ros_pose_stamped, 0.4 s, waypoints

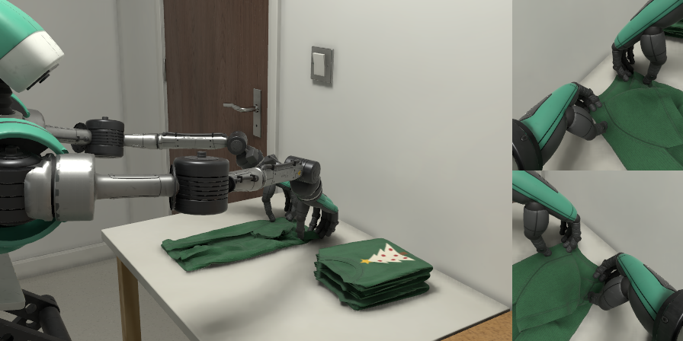R 725 -54 21, -10 17 -98, 95 32 -4, 30, tips 15 25 125, 21 69 126, 4 69 125, -13 70 121, -28 72 109. L 724 63 19, -5 -18 -98, -95 32 0, 30, tips 15 -24 124, 21 -69 125, 4 -69 125, -13 -70 122, -27 -71 109. Base. Camera -26 -1136 593, 47 83 -30, 87 -49 1
right_pose: {position: {x: 0.7251, y: -0.0543, z: 0.0206}, orientation: {x: -0.583, y: -0.806, z: -0.042, w: 0.090}}
right_gripper: {position: 0.0295}
right_thumb: {thumb_x: 0.0153, thumb_y: 0.0246, thumb_z: 0.1245}
right_index: {index_x: 0.0208, index_y: 0.0687, index_z: 0.1256}
right_middle: {middle_x: 0.0041, middle_y: 0.0695, middle_z: 0.1248}
right_ring: {ring_x: -0.0127, ring_y: 0.0699, ring_z: 0.1215}
right_little: {little_x: -0.0281, little_y: 0.0718, little_z: 0.1094}
left_pose: {position: {x: 0.7240, y: 0.0627, z: 0.0189}, orientation: {x: 0.582, y: -0.808, z: 0.056, w: 0.074}}
left_gripper: {position: 0.0296}
left_thumb: {thumb_x: 0.0151, thumb_y: -0.0244, thumb_z: 0.1241}
left_index: {index_x: 0.0209, index_y: -0.0694, index_z: 0.1253}
left_middle: {middle_x: 0.0039, middle_y: -0.0687, middle_z: 0.1249}
left_ring: {ring_x: -0.0127, ring_y: -0.0700, ring_z: 0.1216}
left_little: {little_x: -0.0272, little_y: -0.0713, little_z: 0.1094}
base: {forward: 0.0000, left: 0.0000, turn_left: 0.000}

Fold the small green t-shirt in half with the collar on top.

right_pose: {position: {x: 0.7252, y: -0.0543, z: 0.0170}, orientation: {x: -0.587, y: -0.804, z: -0.047, w: 0.087}}
right_gripper: {position: 0.0299}
right_thumb: {thumb_x: 0.0144, thumb_y: 0.0236, thumb_z: 0.1245}
right_index: {index_x: 0.0208, index_y: 0.0683, index_z: 0.1251}
right_middle: {middle_x: 0.0041, middle_y: 0.0695, middle_z: 0.1258}
right_ring: {ring_x: -0.0127, ring_y: 0.0700, ring_z: 0.1215}
right_little: {little_x: -0.0279, little_y: 0.0718, little_z: 0.1094}
left_pose: {position: {x: 0.7243, y: 0.0629, z: 0.0165}, orientation: {x: 0.587, y: -0.805, z: 0.055, w: 0.075}}
left_gripper: {position: 0.0313}
left_thumb: {thumb_x: 0.0152, thumb_y: -0.0243, thumb_z: 0.1242}
left_index: {index_x: 0.0208, index_y: -0.0695, index_z: 0.1253}
left_middle: {middle_x: 0.0039, middle_y: -0.0707, middle_z: 0.1259}
left_ring: {ring_x: -0.0117, ring_y: -0.0700, ring_z: 0.1216}
left_little: {little_x: -0.0272, little_y: -0.0714, little_z: 0.1094}
base: {forward: -0.0003, left: 0.0000, turn_left: 0.000}
